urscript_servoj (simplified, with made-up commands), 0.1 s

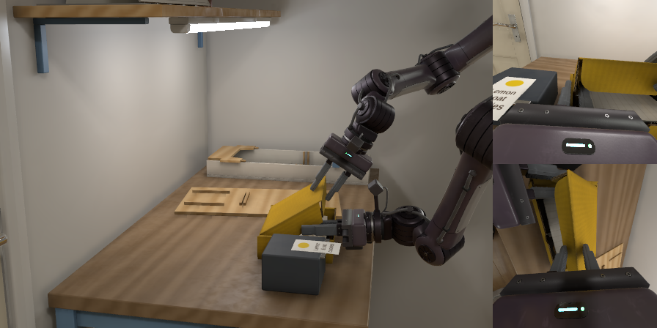R joints 48 20 -72 86 -51 -61 -153, 551 -7 126, 53 2 -85, 85 3 53, 30. L joints 38 15 -119 55 75 -43 -114, 569 109 73, 100 4 -8, 4 -100 -1, 13. Torso joints 906. Base. Camera 431 1343 509, 21 -95 -23, -98 -21 0
right: servoj([0.8456, 0.3450, -1.2508, 1.5004, -0.8929, -1.0708, -2.6619])
right: rq_move(186)
left: servoj([0.6692, 0.2574, -2.0779, 0.9513, 1.3053, -0.7523, -1.9912])
left: rq_move(224)
set_torso([0.906])
set_base([0.000, 0.000, 0.0000])

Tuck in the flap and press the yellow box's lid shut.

right: servoj([0.8452, 0.3451, -1.2523, 1.5003, -0.8902, -1.0711, -2.6616])
right: rq_move(190)
left: servoj([0.6605, 0.2659, -2.0898, 0.9688, 1.3388, -0.7334, -1.9972])
set_base([0.000, 0.000, 0.0001])
